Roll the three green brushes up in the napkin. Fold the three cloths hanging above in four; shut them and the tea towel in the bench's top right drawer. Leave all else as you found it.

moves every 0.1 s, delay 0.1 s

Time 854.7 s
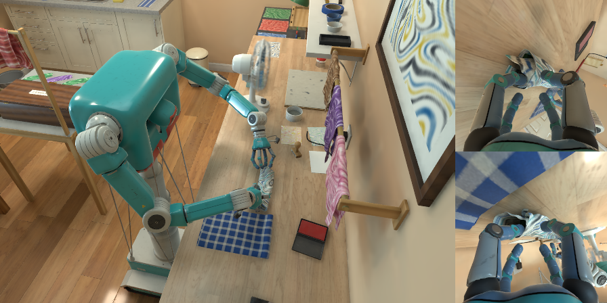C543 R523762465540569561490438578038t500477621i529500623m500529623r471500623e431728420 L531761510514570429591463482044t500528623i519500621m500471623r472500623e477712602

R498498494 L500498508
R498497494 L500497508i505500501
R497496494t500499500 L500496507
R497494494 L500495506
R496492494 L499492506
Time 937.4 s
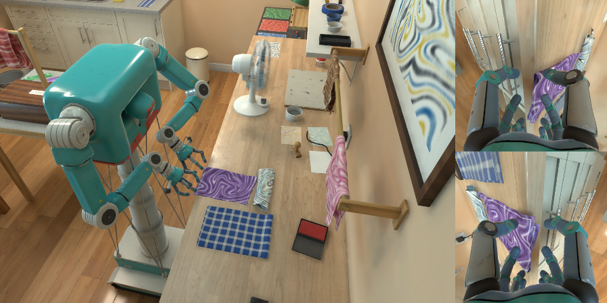C543 R452770484571570494461546580055t500465623i534500623m500534623r465500623e379734425 L457770516567570477567454558051t500532623i532500623m500468623r468500623e453715591

R507507500i501500500m500501500r500500499 L506506498i501500500r499500500
R508502499i499500500m500499500r500500499 L507501498t500499500i499500500m500501500r501500500
R508499499 L507499499t500495499i493500498m500506498r507500498
R508499498t500501500r501500500 L507499499t500498500i498500500m500502500r502500500
R508499498r500500501 L508499499500499500500t500496499i494500499m500507499r506500499
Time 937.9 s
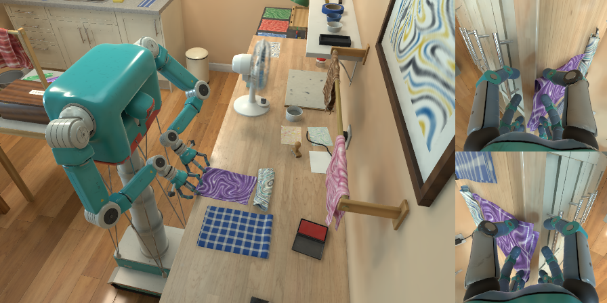C543 R456773484571570494461546580055t500465623i534500623m500534623r466500623e381733425 L461773514567570477567454558049t500532623i531500623m500469623r469500623e454715590

R507499499t500503500i497500500m500497500r503500500 L507499498t500500501i501500501m500500501r499500501
R504499500t500504499i494500499m500495499r505500499 L504500499500500500500
Rt500503500i497500500m500497500r503500500 L501502500
Rt500502499i496500499m500497499r503500499 L500504501
Rt500506499i491500498m500491498r509500498 L499504500t500498500i499500500m500501500r501500500
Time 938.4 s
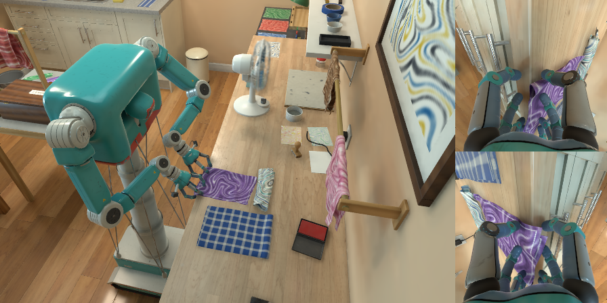C543 R459774483571570494461546580047t500469623i530500623m500530623r469500622e383733425 L464774514567570478567454558046t500530624i529500623m500471623r471500623e454714590

Rt500500501i499500500m500500501r500500501 Lt500495498i493500498m500507498r507500498
R499499500t500503499i495500499m500495499r505500499 L498499500t500491497i488500496m500512496r512500496
R499498500t500508498i489500497m500489497r511500497 Lt500486495i483500494m500517494r517500494
Ri488500496 L498499500t500486495i484500493m500516493r518500493
R499498500t500510497i485500494m500486495r514500495 L498499501t500492498i493500498m500506498r510500497
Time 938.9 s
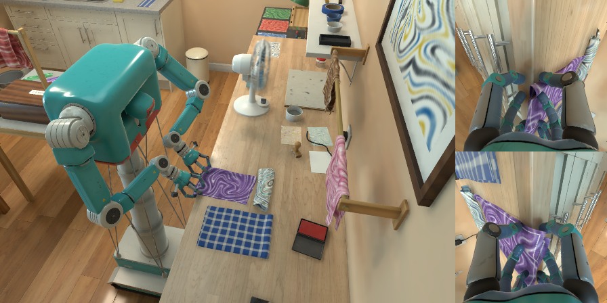C543 R458773483571570494461546580035t500475622i524500622m500523621r477500621e383733425 L463774514568570477567454559029t500524622i520500620m500482620r478500621e454715590

Rt500510497i485500494m500487495r512500495 L499500501t500499501i502500502m500497503r502500501e502498498
R500498500t500508497r510500496 Lt500501502i504500504m500495504r500500502
Rt500505499i491500497m500494498r506500498 L499500501t500500501i502500502m500497502r501500501
R501498500t500501501i496500500m500498500r503500500 Lt500498500i499500500m500501500r503500499
R501498500t500502500i495500499m500496499r505500499 L500499501r504500499
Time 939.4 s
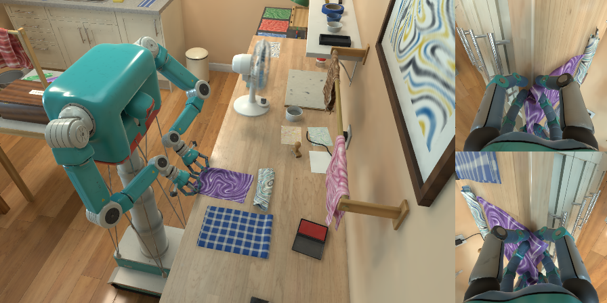C543 R458773483571570494461546580009t500488618i510500617m500510617r489500617e383733425 L463773514568570477567454558020t500518621i516500620m500485620r483500621e455714590

R501498500t500503499i493500498m500494498r507500498 L499499501i498500500m500502500
R501498500t500505499i492500497m500492497r508500497 L499499501t500497499i497500499m500503499r504500499
R501497500t500505499i491500496m500491496r510500496 L499498501t500496499i496500499m500504499r506500498
R501497500t500505498i490500495m500490495r510500495 Lt500498500i498500500m500502500r504500499
R501498500t500505498i490500496r511500495 Lt500498500r504500499
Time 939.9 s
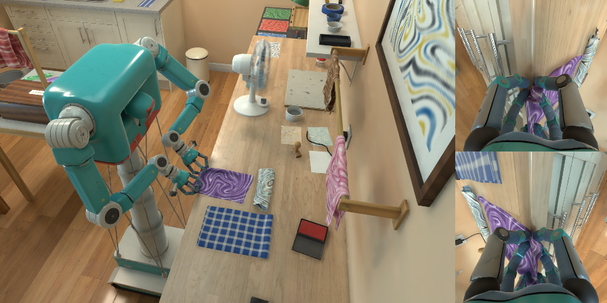C543 R457772483571570494461546580006t500490619i509500618m500509619r490500619e382733425 L462773514568570477567454558014t500515621i512500620m500488620r485500621e455714590

Rt500502500i496500499m500494498r506500498 Li499500500m500501500r504500499
Rt500501500m500495498 Lt500498500m500502500r505500499
Rt500501501i498500500m500497499r504500499 Li498500500
Rt500499501i500500501m500499500r502500500 L500499500r505500498
Ri502500502m500501501r500500501 Lt500496499i496500499m500505498r508500497
Rt500499501m500501501 Lt500495498i494500498m500507497r510500496
Rt500498501i503500502m500502501r499500500 Lt500496499i497500499m500504498r508500497
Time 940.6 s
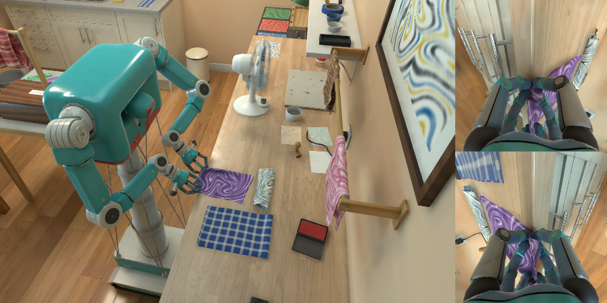C543 R457772483571570494461546580007t500489621i508500619m500509620r489500621e383733425 L462773514568570478567454558010t500513621i509500620m500490620r486500621e455714590

Ri504500503m500503502r499500501 Lt500496498i497500498m500504498r509500496
Rt500499501 Lt500497499i498500499
Rt500499501i505500503r498500501 Li499500500m500503499r507500497
Rm500503502 Lt500498500m500502500
Lt500499500i501500501m500501500r505500498
